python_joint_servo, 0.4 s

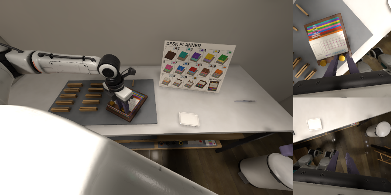R joints 119 74 -104 124 -76 97 -130, 350 -320 1031, 0 0 -100, 0 -100 0, 30. L joints 82 65 -93 127 81 -84 -130, 351 256 886, 0 0 -100, -23 -97 0, 34. Torso joints 379. Base. Head 24 52. Camera 139 31 1342, 57 25 -78, 41 -91 0
right.servo_j([2.070, 1.294, -1.815, 2.166, -1.329, 1.691, -2.272])
right.gripper.move(0.030)
left.servo_j([1.431, 1.132, -1.630, 2.222, 1.411, -1.458, -2.269])
left.gripper.move(0.034)
torso.move(0.379)
base.move(0.000, 0.000, 0.000)
head.move(0.420, 0.900)

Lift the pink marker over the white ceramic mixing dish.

right.servo_j([2.066, 1.296, -1.818, 2.168, -1.334, 1.686, -2.272])
left.servo_j([1.398, 1.134, -1.601, 2.222, 1.400, -1.465, -1.330])
torso.move(0.381)
